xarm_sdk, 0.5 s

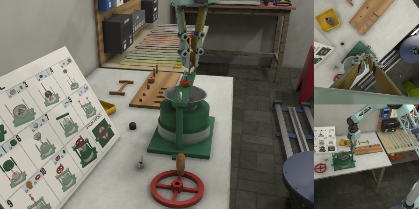R 669 490 207, 0 0 -100, -82 -57 0, 16. Camera 560 1462 517, 19 -88 -43, -98 -21 -1
arm.set_servo_cartesian([669.0, 489.6, 207.1, -180.0, 0.0, -55.2])
arm.set_gripper_position(75)

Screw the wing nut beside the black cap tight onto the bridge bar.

arm.set_servo_cartesian([668.4, 489.6, 190.3, -179.8, 0.0, -55.2])
arm.set_gripper_position(0)
